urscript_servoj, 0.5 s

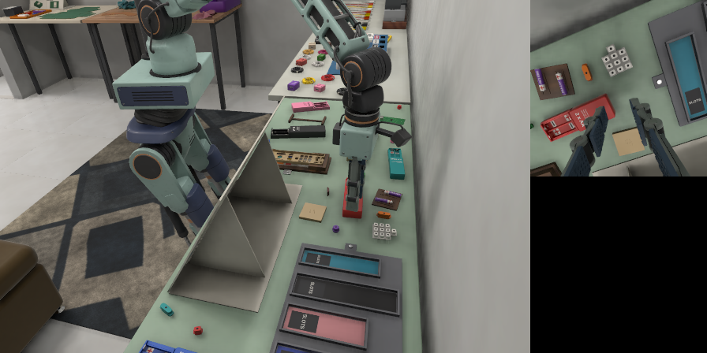R joints 29 59 -14 71 16 52 -31, 521 -374 80, 0 0 -100, -27 -96 -1, 37. Torso joints 417. Base. Camera 430 -1047 588, -13 82 -56, 99 11 -6
servoj([0.5108, 1.0280, -0.2510, 1.2398, 0.2820, 0.9061, -0.5412])
rq_move(186)
set_torso([0.417])
set_base([0.000, 0.000, 0.0000])

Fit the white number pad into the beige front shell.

servoj([0.4614, 1.0473, -0.3587, 1.2369, 0.4676, 0.8730, 0.0285])
rq_move(214)
